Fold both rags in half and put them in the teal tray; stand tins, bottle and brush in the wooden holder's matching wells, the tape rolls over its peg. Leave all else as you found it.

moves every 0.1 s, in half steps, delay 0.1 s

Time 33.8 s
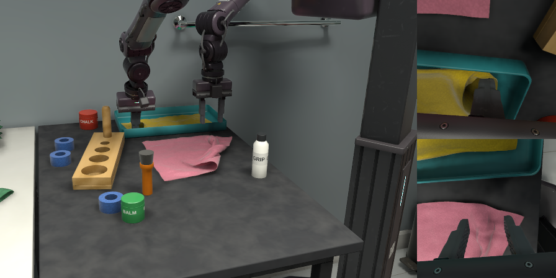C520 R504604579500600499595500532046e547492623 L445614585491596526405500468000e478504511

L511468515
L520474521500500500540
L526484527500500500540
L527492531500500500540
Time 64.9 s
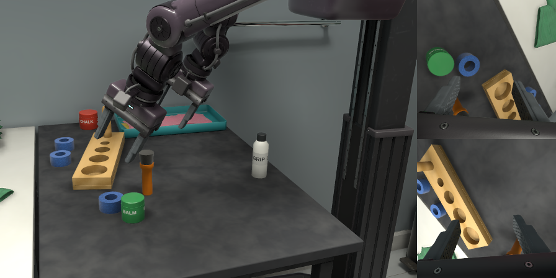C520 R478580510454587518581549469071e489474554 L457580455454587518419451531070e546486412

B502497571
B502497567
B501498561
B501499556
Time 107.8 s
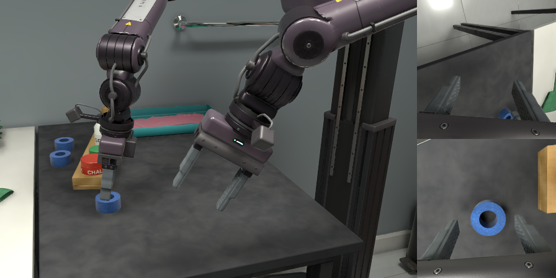C520 R449606466483599499492500600074e477498528 L498580409451587498413451495070e601486407

R502498506
hold
hold
R499512504
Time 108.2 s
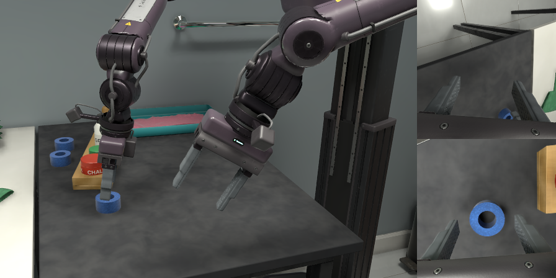C520 R449606466483599499492500600074e477498528 L498580409451587498413451495070e601486407

R498526507499500503500
R500532506
R501528504500500500473
R501516504
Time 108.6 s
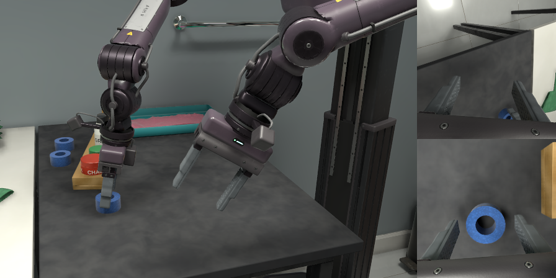C520 R448612467483598499492500600074e479501527 L498580409451587498413451495070e601486407

hold
R502498506
hold
hold
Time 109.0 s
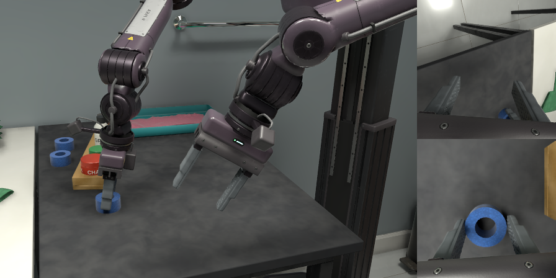C520 R448614467483599499492500600052e480503526 L498580409451587498413451495070e601486407

R501496504
R501480504
R502460506500502500494
R501440515500506500500
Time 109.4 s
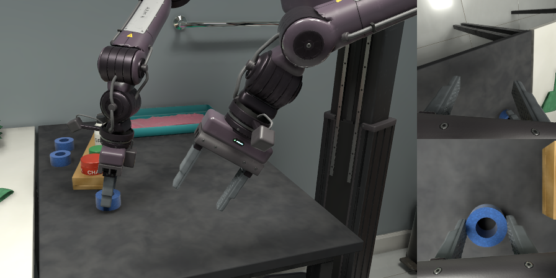C520 R448611467483599499493500600052e480502527 L498580409451587498413451495070e601486407

R501430529500510500500
R502438556500520500500
R504454581500530500500
R504464598500536500500
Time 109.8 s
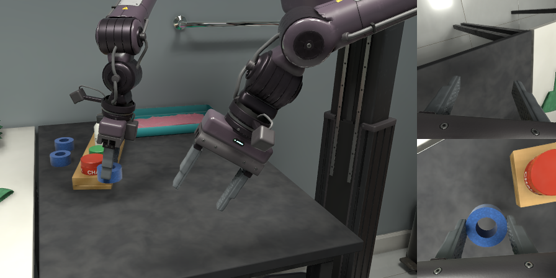C520 R449598475482598501505500600052e471494537 L498580409451587498413451495070e601486407

R504468604500538500500e474480579
R504472604500540500500
R504472604500540500500
R504470604502540499500
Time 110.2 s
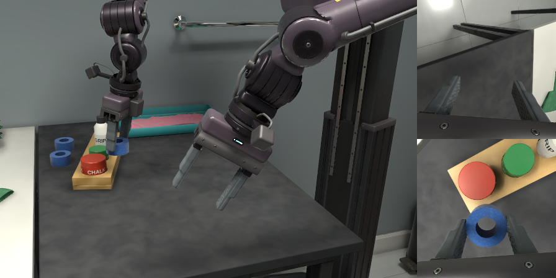C520 R449591498483598505534501594052e464489557 L498580409451587497413451495070e601486407

R504470604501540497500
R503472602500540500500
R498472602500540500500
R488470601500540500500
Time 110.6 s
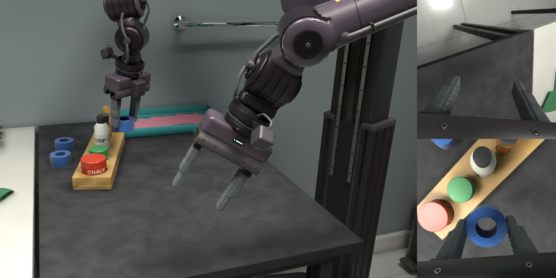C520 R449585520486598510560501580052e464486577 L498580409451587497413451495070e601486407

R476470597500540500500
R463470591502542499500
R451472586502542499500
R445474580500538500500e513482533
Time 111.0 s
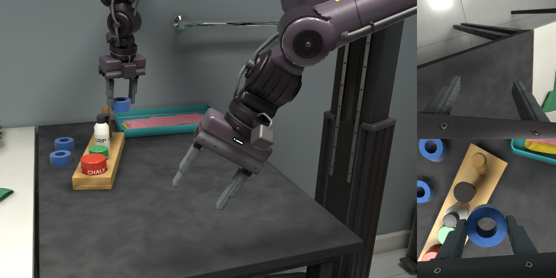C520 R440578543491598515585500553052e469481597 L498579410451587497413451495070e600486407

R446476571500534500500
R457488555500528500500
R472504537500520500500
R486520520501510502500
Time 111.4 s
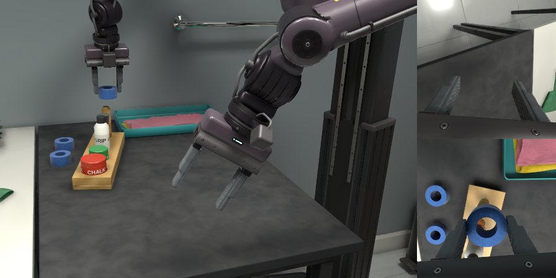C520 R431576555494599516594500535052e471479601 L498579410451587497413451495070e600486407

R497528505
R502518499
R504504499500500500500
R504498501
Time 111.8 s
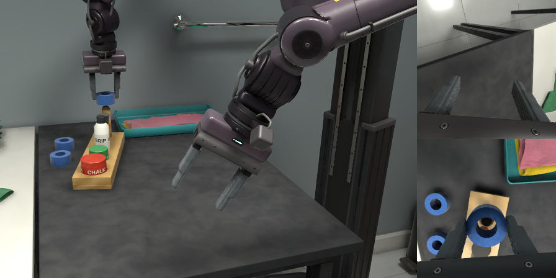C520 R430580556494598517594500533052e471481600 L498580410451587497413451495070e600486407

hold
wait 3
R503496497
hold
hold
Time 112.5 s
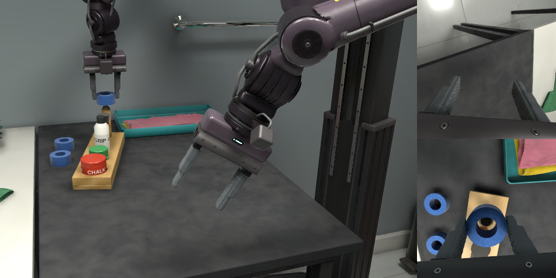C520 R430580556494598517594500533052e471481600 L498580410451587497413451495070e600486407

hold
R504508499
R503518497
R501528497
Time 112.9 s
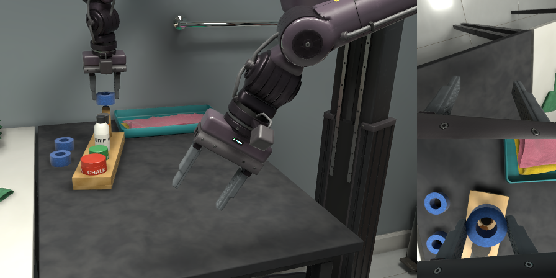C520 R430582556494598517594500533052e470481599 L498579410451587497413451495070e600486407

R501536497
R503548501
R503558501
R503562501
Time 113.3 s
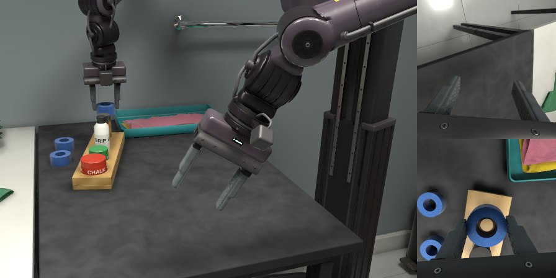C520 R430589556495598517594500533052e469484597 L498580410451587497413451495070e600486407

R504560499
R504550499e492520469
R504536501
R502516499
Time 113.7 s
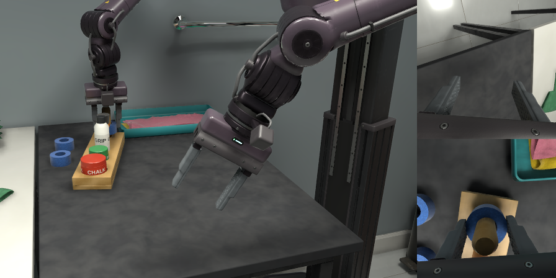C520 R430604556495598517594500533052e468490591 L498580410451587497413451495070e600486407

hold
hold
hold
R503500501500500500510
R503500501500500500509
